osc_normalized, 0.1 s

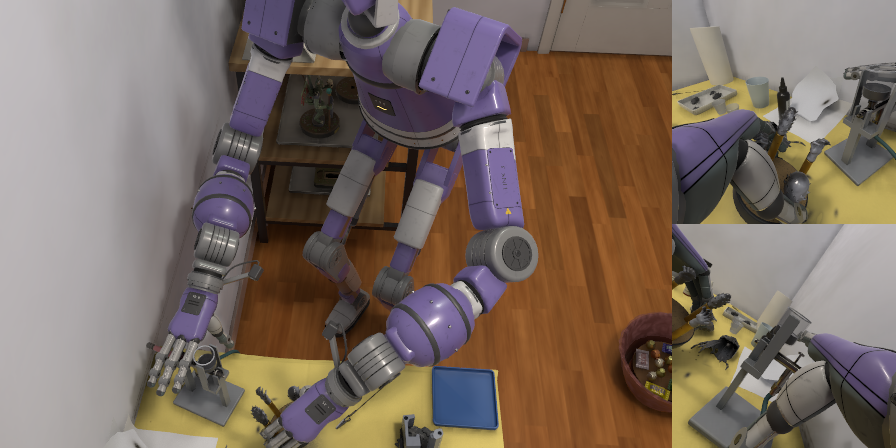R 647 -23 746, 43 14 -89, 86 24 45, 96, tips 47 -31 111, 27 144 97, 4 153 102, -18 145 97. L 635 163 736, -3 -50 -87, -100 9 -1, 69, tips 15 -3 124, 20 -87 125, 4 -88 125, -13 -94 122. Base. Camera 1001 507 1827, -54 -35 -76, -54 84 0

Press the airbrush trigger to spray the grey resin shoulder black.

[0.000, 0.000, 0.000, 0.000, 0.000, 0.000, -1.00, 0.000, 0.000, 0.000, 0.000, 0.000, 0.000, 0.000, 0.000, 0.000, 0.000, 0.000, 0.000, 0.002, 0.000, 0.001, 0.003, -0.002, -0.001, -0.14, 0.000, 0.000, 0.000, 0.000, 0.000, 0.000, 0.000, 0.000, 0.000, 0.000, 0.000, 0.000, 0.000, 0.000, 0.000]
